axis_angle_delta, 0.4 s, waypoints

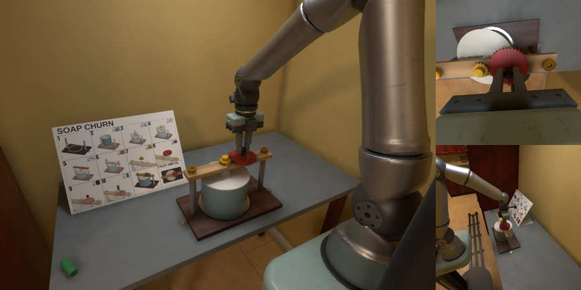R 450 48 1023, -1 1 -100, 0 -100 -1, 19. Camera -114 441 1401, 78 -41 -47, -46 -89 1

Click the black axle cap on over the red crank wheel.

position: 0.0 0.0 -1.0; gripper: 0.0
